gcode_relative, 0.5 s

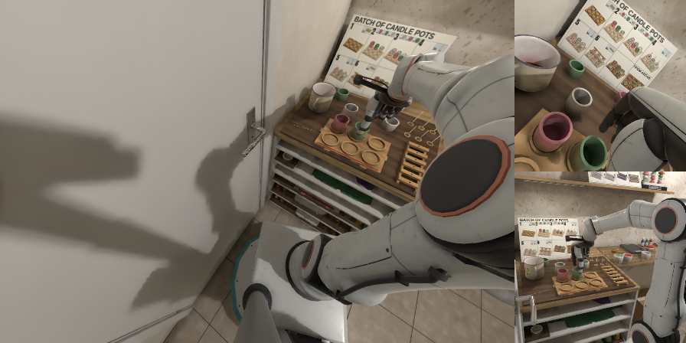R 598 -138 95, -1 0 -100, 92 -38 0, 47, tips 21 19 177, 21 113 178, 9 62 105, -14 57 93, -30 56 84. Camera 8 170 578, 50 11 -86, 21 -98 0

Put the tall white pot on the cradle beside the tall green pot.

G91 G1 X70.3 Y15.5 Z32.9 A-0.1 B-0.3 C9.8 S47.4
